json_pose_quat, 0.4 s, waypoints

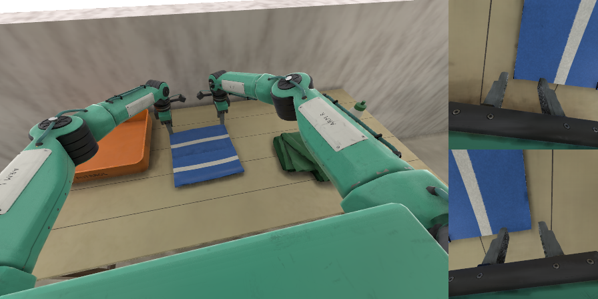R 788 -137 56, -4 0 -100, 100 7 -4, 46. L 773 119 54, -4 -1 -100, -100 -6 4, 46. Base. Head -12 52. Camera 132 -16 658, 60 -13 -79, -21 -98 0
{"right": {"position": [0.788, -0.137, 0.056], "rotation": [0.012, -0.683, -0.730, 0.014], "gripper": 0.046}, "left": {"position": [0.773, 0.119, 0.054], "rotation": [0.017, 0.729, -0.685, -0.014], "gripper": 0.046}, "base": [0.000, 0.000, 0.000], "head": [-0.209, 0.906]}

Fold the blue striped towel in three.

{"right": {"position": [0.787, -0.137, 0.019], "rotation": [0.023, -0.683, -0.729, 0.023]}, "left": {"position": [0.773, 0.119, 0.015], "rotation": [0.026, 0.728, -0.684, -0.025]}}
